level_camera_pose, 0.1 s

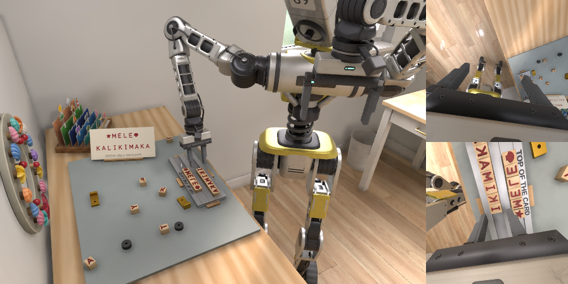R -54 697 935, 9 98 -20, -90 0 -43, 41. L 248 291 552, 0 100 0, -99 0 16, 110. Base. Camera 766, 0 54 84, 100 0 0
R487674484509598480410500457041 L562573388500600500401500516110 B500500500

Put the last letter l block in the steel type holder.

R482673491506599487410500457041
